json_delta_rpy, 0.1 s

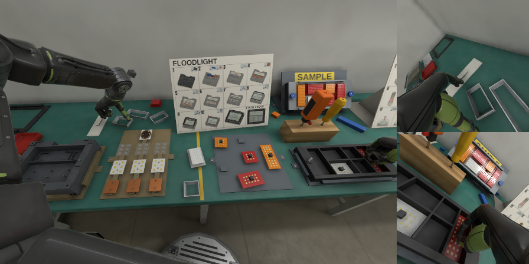R 521 -541 26, 2 1 -100, 97 25 2, 0, tips 16 36 124, 17 58 125, 6 45 63, -10 43 56, -22 42 51. L 510 474 50, -1 0 -100, 0 -100 0, 96, tips 15 10 124, 23 -103 125, 6 -104 125, -10 -40 66, -21 -39 60. Base. Head 12 48. Camera 99 16 506, 65 14 -74, 21 -98 0

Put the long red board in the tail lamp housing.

{"left": {"position": {"x": 9.6, "y": -0.3, "z": -11.6}, "rotation": {"roll": 0.0, "pitch": 0.0, "yaw": -0.5}, "grip": 0.98, "thumb": {"thumb_x": 0.1, "thumb_y": -3.0, "thumb_z": 0.6}, "index": {"index_x": -0.1, "index_y": 3.4, "index_z": 0.2}, "middle": {"middle_x": 0.0, "middle_y": 2.8, "middle_z": 0.0}}}
